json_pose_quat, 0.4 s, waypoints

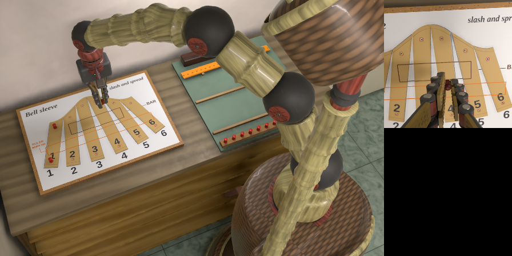R 684 229 118, 0 -1 -100, -30 -95 1, 8. Base. Camera -182 636 1291, 42 -39 -82, -66 -75 3
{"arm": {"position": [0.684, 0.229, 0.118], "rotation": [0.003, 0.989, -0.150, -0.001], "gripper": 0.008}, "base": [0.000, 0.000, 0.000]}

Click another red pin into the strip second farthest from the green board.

{"arm": {"position": [0.744, 0.300, 0.094], "rotation": [0.000, 0.989, -0.148, 0.004], "gripper": 0.000}}
